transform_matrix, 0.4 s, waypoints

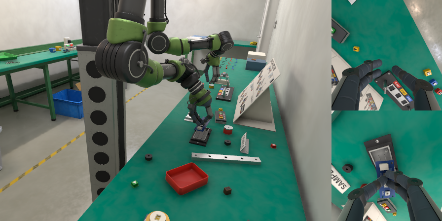R 283 -41 68, 17 16 -97, -87 49 -7, 0, tips 0 -7 145, 12 6 147, -12 5 147. L 374 359 134, 0 0 -100, -50 87 0, 20, tips 0 19 146, 12 -18 147, -12 -18 147. Base. Camera 130 -905 490, 0 92 -40, 100 2 5
right matrix: -0.462 -0.870 0.170 0.283 -0.858 0.487 0.164 -0.041 -0.225 -0.070 -0.972 0.068; gripper: 0.000; thumb: 0.000 -0.007 0.145; index: 0.012 0.006 0.147; middle: -0.012 0.005 0.147
left matrix: -0.866 -0.500 0.001 0.374 -0.500 0.866 0.002 0.359 -0.002 0.001 -1.000 0.134; gripper: 0.020; thumb: 0.000 0.019 0.146; index: 0.012 -0.018 0.147; middle: -0.012 -0.018 0.147
base: 0.000 0.000 0.000

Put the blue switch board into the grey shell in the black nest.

right matrix: -0.311 -0.950 -0.016 0.285 -0.950 0.311 0.016 -0.054 -0.010 0.021 -1.000 0.052; thumb: 0.000 0.002 0.141; index: 0.012 -0.003 0.143; middle: -0.012 -0.003 0.143
left matrix: -0.866 -0.499 0.001 0.374 -0.499 0.866 0.001 0.359 -0.001 0.000 -1.000 0.134
